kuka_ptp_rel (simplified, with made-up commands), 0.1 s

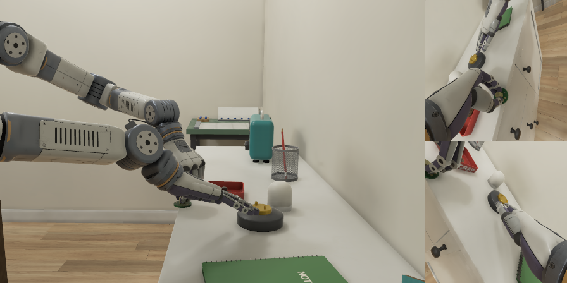R joints 67 -12 -90 51 -133 38 -159, 610 236 11, 18 3 -98, 59 80 14, 30, tips 55 104 75, 27 143 97, 4 153 102, -18 145 97, -40 122 87. L joints -8 69 -6 110 66 -47 -1, 464 390 22, 0 0 -100, -93 38 0, 9, tips 15 -35 124, 23 -59 125, 6 -59 125, -10 -40 65, -21 -39 59. Torso joints 687. Base. Camera 938 -407 318, -43 88 -17, 90 44 0

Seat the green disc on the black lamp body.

R: GRIP(29.4)
L: PTP_REL {A1 -0.07, A2 0.27, A3 0.24, A4 0.20, A5 0.22, A6 -0.13, A7 0.14}
L: GRIP(0.0)
L: SET_ring({ring_x 0.0, ring_y 0.0, ring_z -1.3})
L: SET_little({little_x 0.5, little_y -0.5, little_z -1.3})
